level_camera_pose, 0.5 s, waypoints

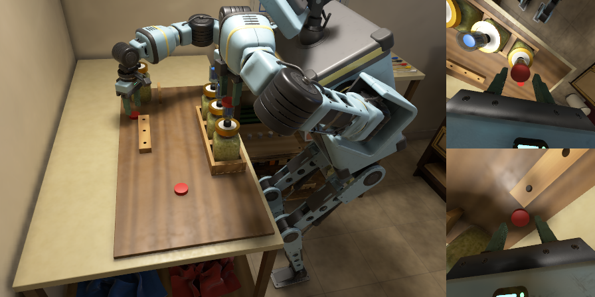R -305 680 1035, 0 100 -1, -31 -1 -95, 57. L 43 470 796, 0 100 -1, 54 -1 -84, 52. Base. Camera 735, 3 64 77, 100 -5 0
R424670509500600499469499405057 L511618449500600499554499416052 B500500500

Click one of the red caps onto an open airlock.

L511616449500600499554499416014
